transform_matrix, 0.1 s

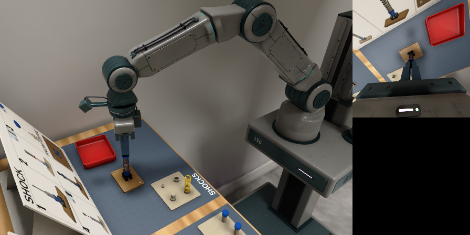R 663 -138 968, 0 0 -100, -39 -92 0, 5. Base. Camera 942 448 1517, -50 -65 -57, -81 59 4
matrix: 0.919 -0.394 0.002 0.663 -0.394 -0.919 -0.002 -0.138 0.002 0.002 -1.000 0.968; gripper: 0.005
base: 0.000 0.000 0.000

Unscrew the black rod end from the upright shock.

matrix: 0.998 0.055 0.002 0.663 0.055 -0.998 -0.002 -0.138 0.002 0.002 -1.000 0.968; gripper: 0.000
